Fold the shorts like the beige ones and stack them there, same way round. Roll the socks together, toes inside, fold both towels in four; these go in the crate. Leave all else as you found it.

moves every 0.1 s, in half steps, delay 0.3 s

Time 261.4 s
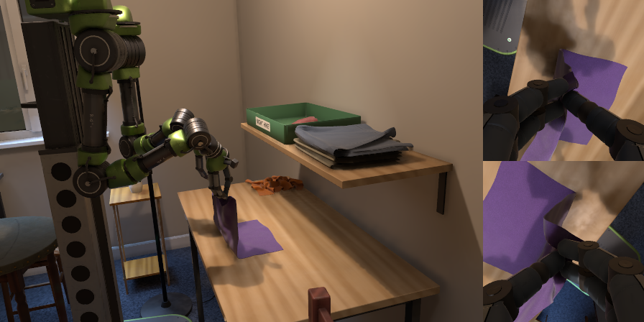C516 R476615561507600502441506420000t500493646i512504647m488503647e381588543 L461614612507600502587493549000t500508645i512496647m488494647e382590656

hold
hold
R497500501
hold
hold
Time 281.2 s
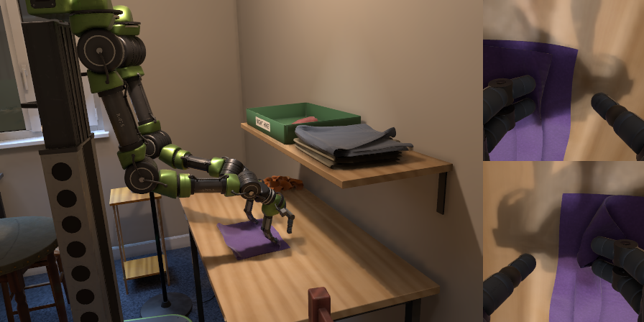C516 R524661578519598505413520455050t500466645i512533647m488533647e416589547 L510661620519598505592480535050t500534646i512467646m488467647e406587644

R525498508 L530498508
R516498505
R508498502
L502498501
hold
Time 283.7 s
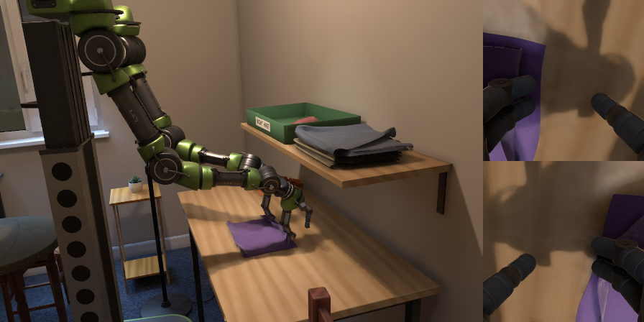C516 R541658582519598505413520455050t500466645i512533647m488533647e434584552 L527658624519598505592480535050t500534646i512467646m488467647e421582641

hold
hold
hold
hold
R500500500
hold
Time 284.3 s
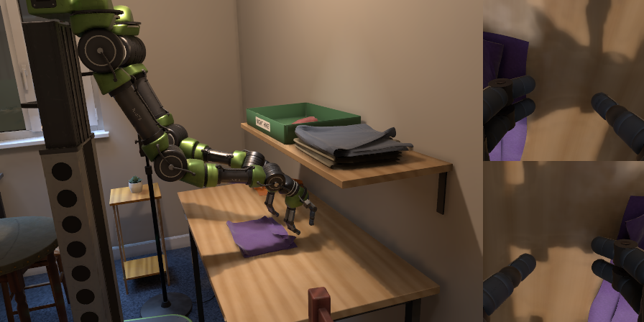C516 R544657583519598505413520455050t500466645i512533647m488533647e437582553 L530657625519598506592480535050t500534646i512467646m488467647e424581641

hold
R490490501503496499500 L494494499498498499500
R479480504503488499500 L486488496498496499500
R469474505504482500500 L480486495498494499500
R465474505504480500500 L475484495498494499500
R464482502505480499500 L474486497498494499500
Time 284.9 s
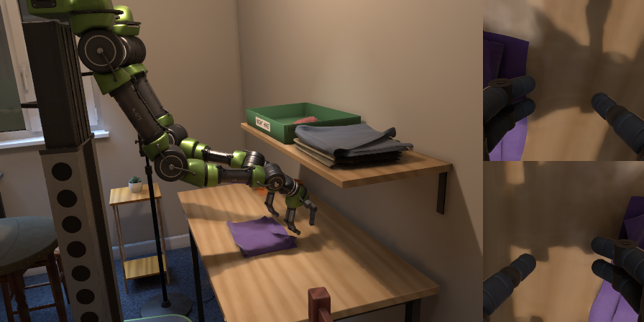C516 R544657583519598506413520455050t500466645i512533647m488533647e437582553 L530656625519598505591480535050t500534646i512467646m488467647e424581641

R465488500505478499500 L475486495498494499500
R463496497504476500500 L474486497500492500500
R460498493503474499500 L475488499500492500500
R455504490503472499500 L475488504498490499500
R455504490502472497500 L473488507497490501500
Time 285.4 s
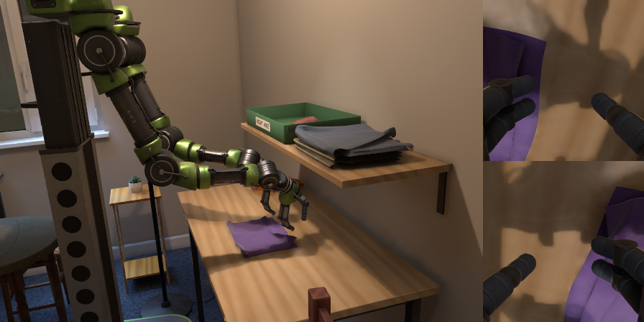C516 R538652584519598512420522444050t500466645i512533647m488533647e430585550 L526654624520598505590480540050t500534646i512467646m488467647e419583642

R457508491502472497500 L470488508497490501500
R461508491501472498500 L470488508498492499500
R466514492503472499500 L469490510498490499500
R472518493502474501500 L468490511498488499500
R478526494500474500500 L465490512497486501500
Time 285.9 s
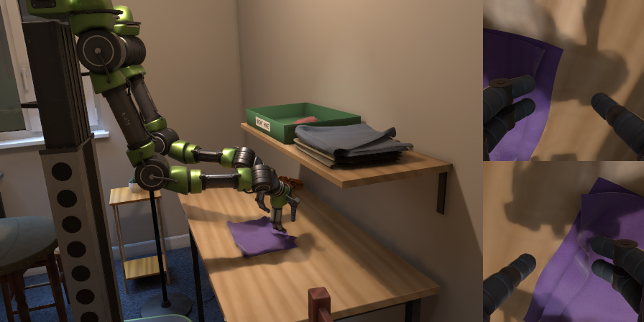C516 R529653582517597517433524430050t500466645i512533647m488533647e423587547 L520651624519598505587481546050t500534646i512467646m488467647e414585643

R481530496500474500500 L464492514497484501500
R493526500500476500500 L465494517498484499500
R504518505500478500500 L468496519498486499500
R515510514500480500500 L472498521498488499500
R522504518500482500500 L474500522497490501500
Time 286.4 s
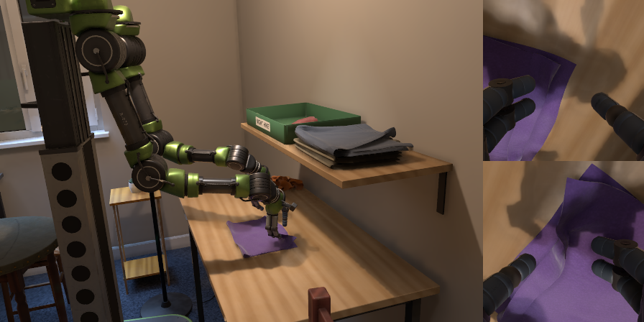C516 R523658581513597521449525418050t500466645i512533647m488533647e423587546 L513649627519598505582481554050t500534646i512467646m488467647e408587645

R524500523500488500500 L477500519498492499500
R523498525 L479500516498492499500
R519498527 L480498514498492499500
R514498527 L482498515498492499500
R509496528 L483498518498492499500
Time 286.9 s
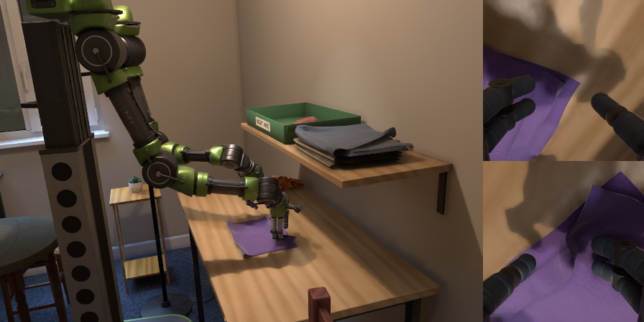C516 R526661584510597523461525411050t500466645i512533647m488533647e431585547 L508649631519598505577482561050t500534646i512467646m488467647e402588647

R503498530 L485498521498492499500
R498498531 L485498526497490501500
R496498535 L486500529497488501500
R493498535 L486500529498488499500
R492498534 L486500529498488499500
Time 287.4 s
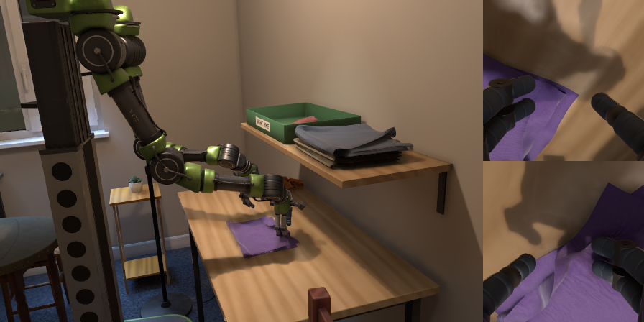C516 R529661589510597523462525411050t500466645i512533647m488533647e436583549 L504649634520598505573482566050t500534646i512467646m488467647e399589648

R490498533 L486498529498490499500
R490498533 L486498529498492499500
R490498533 L487498527500494500500
R490498533 L487500527500494500500
R488498532 L487500527500494500500
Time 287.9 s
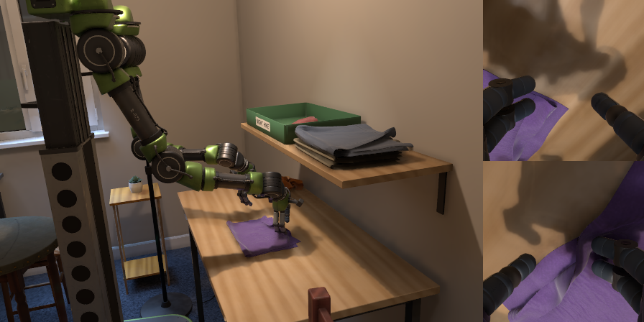C516 R528660597510597523462525411050t500466645i512533647m488533647e436583551 L501649640519598505567483572050t500534646i512467646m488467647e396589650

R488498532 L488498525498494499500
R488498532 L489498526498494499500
R491498532 L489498526498494499500
R490498533 L489500526500494500500
R491498532 L489500526500492500500
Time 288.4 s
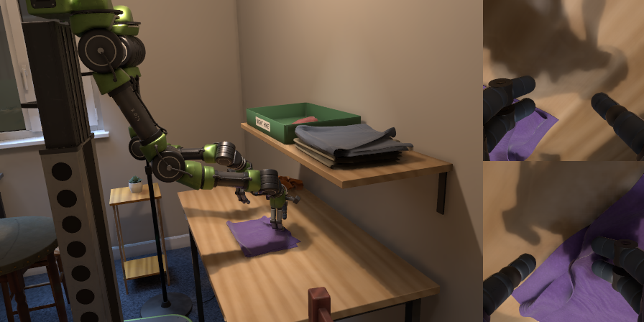C516 R526660604510597523462525411050t500466645i512533647m488533647e435583553 L499649646519598505564484575050t500534646i512467646m488467647e393590651

R490500524 L491498520
L494498510
hold
R497498501
hold
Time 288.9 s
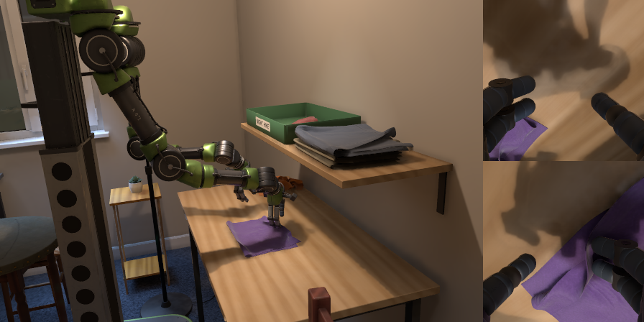C516 R525660611510597523462525411050t500466645i512533647m488533647e435583556 L497649652519598505560484579050t500534646i512467646m488467647e391590652

hold
R497498512 L491498511498496499500
R496496523 L485496521498490499500
R494496534 L478496529498488499500
R493496535 L476496533498486499500
R492498537 L475496532497486501500
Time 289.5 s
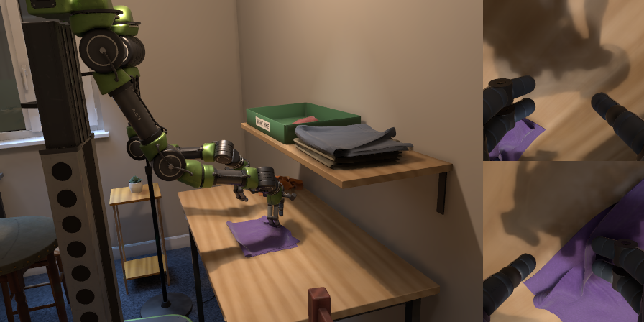C516 R524661612510597523462525411050t500466645i512533647m488533647e435583556 L496649653519598505559484580050t500534646i512467646m488467647e391590652

R490498538 L475494532496486500500
R488498537 L476496530497486498500
R488498537 L474496529498486499500
R488498537 L472496528498484499500
R488498537 L472496528498484499500
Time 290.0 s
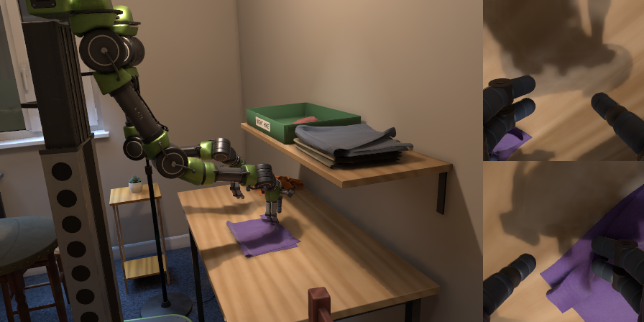C516 R523660620510597523462525411050t500466645i512533647m488533647e436582559 L491648660519598505550486585050t500534646i512467646m488467647e387590653

R488498537 L472496528498486499500
R489498535 L471496527497486501500
R492498537 L472494525497486501500
R497498537 L471494522496484500500
R502498536 L472494521497484498500
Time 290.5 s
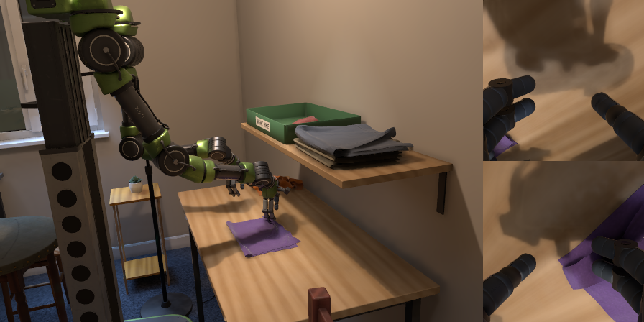C516 R521660628510597523462525411050t500466645i512533647m488533647e436581562 L486648666519598505540487591050t500534646i512467646m488467647e382590653

R506496534 L472494516498484499500
R510494531 L473492514498484499500
R513492529 L473492510498484499500
R519490527 L475492506498486499500
R524488523 L476492505498486499500
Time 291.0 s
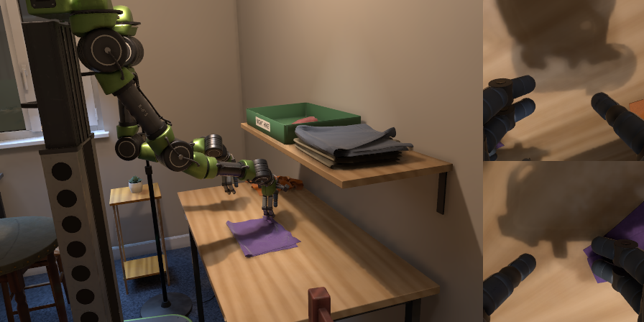C516 R521660636510597523462525411050t500466645i512533647m488533647e439579566 L480647671519598505529489595050t500534646i512467646m488467647e378590653

R519490516
hold
hold
hold
hold
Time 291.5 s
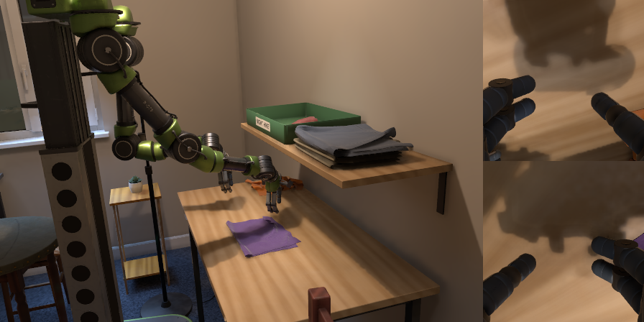C516 R525659641510597523462525411050t500466645i512533647m488533647e445574571 L476645672520598505520491598050t500534646i512467646m488467647e375589653

hold
hold
R498498496
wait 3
R496490495500502500500
R492482491500504500500
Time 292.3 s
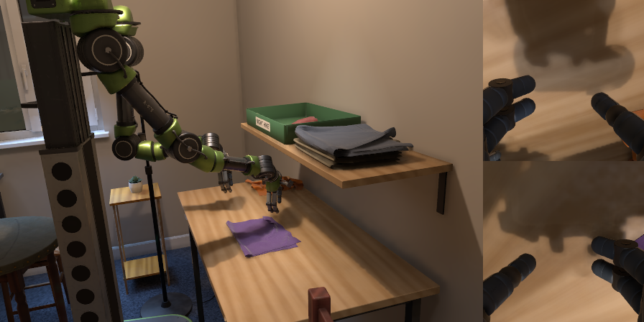C516 R525658641510597523462525411050t500466645i512533647m488533647e445574571 L476645672519598505520491598050t500534646i512467646m488467647e375589653

R486476487503508499500
R485474486503508499500
R481476484503510499500
R482478483501510498500
R479486481501510498500
R477490480501510498500
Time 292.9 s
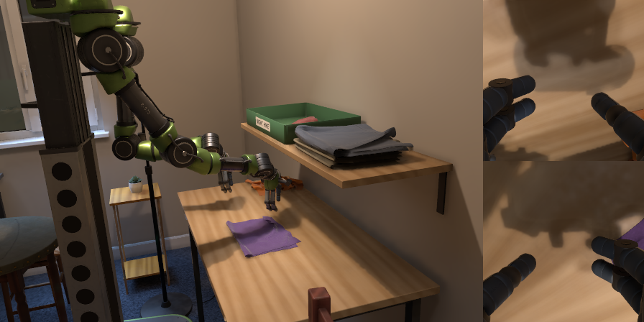C516 R524655640511597523459526413050t500466645i512533647m488533647e440577568 L476645672519598505520491598050t500534646i512467646m488467647e375589653

R474494478503512499500
R470498476503512499500
R469500473503512499500
R468500472503512499500
R466500471502514497500
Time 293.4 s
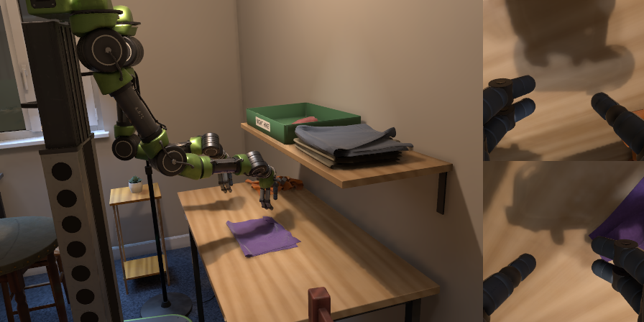C516 R519652636514596523452527416050t500466645i512533647m488533647e432582564 L476645672519598505520491598050t500534646i512467646m488467647e375589653

R464504470502514497500
R466508471501514498500
R470512471503516499500
R474520473502518501500
R479528476500518500500
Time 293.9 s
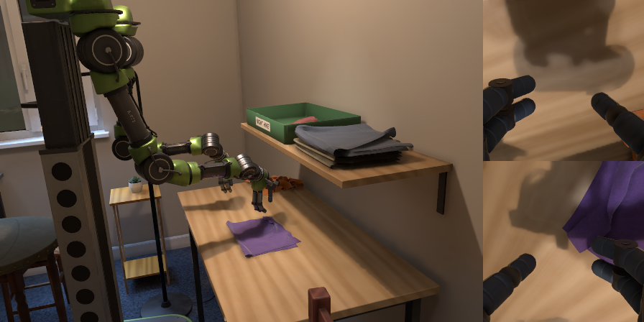C516 R513653630517596523445529422050t500466645i512533647m488533647e422586557 L476645672519598505520491598050t500534646i512467646m488467647e375589653

R492532486500512500500
R509528496500508500500
R526518503
R536508509
R541502510
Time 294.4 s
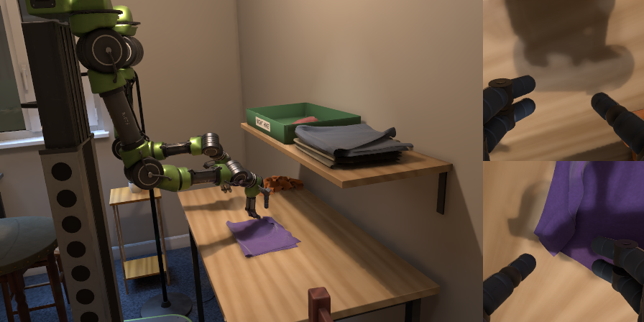C516 R508657625520595522436530429050t500466645i512533647m488533647e416588554 L476645672519598505520491598050t500534646i512467646m488467647e375589653

R541500510
R540498511
R540496511
R538496510
R536498509
